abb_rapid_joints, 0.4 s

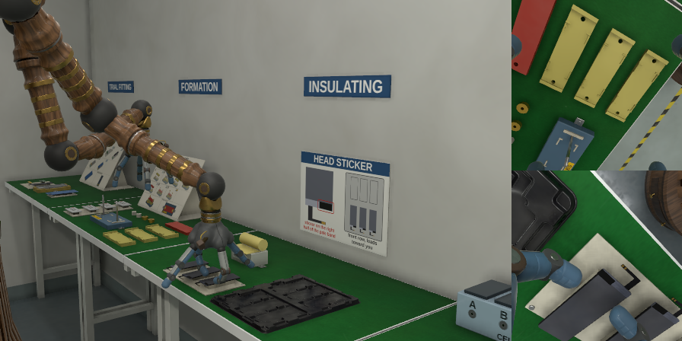R joints -59 51 117 84 -46 -68 -150, 573 -188 32, 0 6 -100, -26 97 5, 47, tips 0 -34 164, 146 0 157, 0 33 164, -143 0 160. L joints -38 10 75 112 -10 -115 49, 478 471 222, 0 0 -100, 0 -100 0, 195, tips 0 110 179, 110 0 179, 0 -110 179, -110 0 179. Torso joints 632. Camera 168 -1693 591, 34 93 -15, 94 -34 0
T_ROB_R: MoveAbsJ [-58.9,50.5,116.8,83.9,-46.3,-67.6,-150.0], vmax, fine, tool0;
T_ROB_R: g_MoveTo 47.4;
T_ROB_R: Set_thumb [0.0,-33.7,163.9];
T_ROB_R: Set_index [145.9,0.0,157.5];
T_ROB_R: Set_middle [-0.2,33.3,163.8];
T_ROB_R: Set_ring [-142.9,0.0,160.4];
T_ROB_L: MoveAbsJ [-38.1,9.7,74.6,112.4,-10.3,-114.6,49.3], vmax, fine, tool0;
T_ROB_L: g_MoveTo 195.4;
T_ROB_L: Set_thumb [0.0,109.8,178.8];
T_ROB_L: Set_index [109.8,0.0,178.8];
T_ROB_L: Set_middle [0.0,-109.8,178.8];
T_ROB_L: Set_ring [-109.8,0.0,178.8];
Set_torso [632.3];

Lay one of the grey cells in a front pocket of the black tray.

T_ROB_R: MoveAbsJ [-60.7,50.9,117.1,83.9,-46.5,-65.2,-148.0], vmax, fine, tool0;
T_ROB_R: g_MoveTo 48.8;
T_ROB_R: Set_thumb [0.0,-34.5,164.0];
T_ROB_R: Set_index [145.3,0.0,157.7];
T_ROB_R: Set_middle [-0.2,34.7,163.9];
T_ROB_R: Set_ring [-147.1,0.0,156.2];
T_ROB_L: MoveAbsJ [-38.1,9.7,74.6,112.4,-10.3,-114.6,49.4], vmax, fine, tool0;
